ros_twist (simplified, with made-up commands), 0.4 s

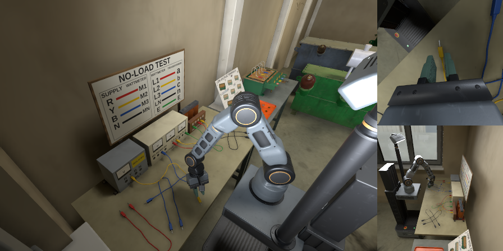R 318 181 61, -32 19 -93, 52 86 0, 22. Base. Camera 67 616 872, 47 -63 -62, -79 -61 2

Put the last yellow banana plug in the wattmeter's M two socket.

twist: {linear: {x: -0.002, y: -0.001, z: -0.086}, angular: {x: 0.00, y: 0.00, z: -0.07}}
gripper: {position: 0.022}
cmd_vel: {linear: {x: 0.000, y: 0.000}, angular: {z: 0.000}}
